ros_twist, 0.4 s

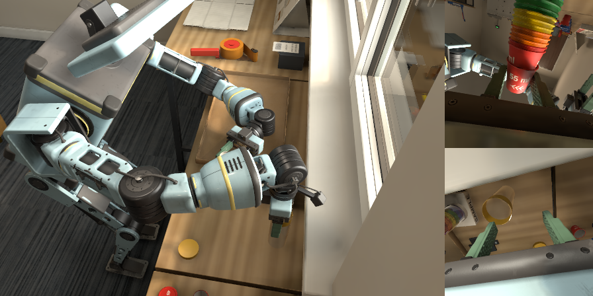R 658 -301 173, -1 1 -100, 0 -100 -1, 78. L 494 -105 146, -47 -88 0, 88 -47 0, 41. Base. Camera 614 -846 1002, -12 67 -73, 98 17 0

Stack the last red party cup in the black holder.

right_twist: {linear: {x: 0.000, y: 0.000, z: 0.000}, angular: {x: 0.00, y: 0.00, z: 0.00}}
right_gripper: {position: 0.078}
left_twist: {linear: {x: -0.001, y: 0.000, z: -0.044}, angular: {x: 0.00, y: 0.00, z: 0.00}}
left_gripper: {position: 0.056}
cmd_vel: {linear: {x: 0.000, y: 0.000}, angular: {z: 0.000}}
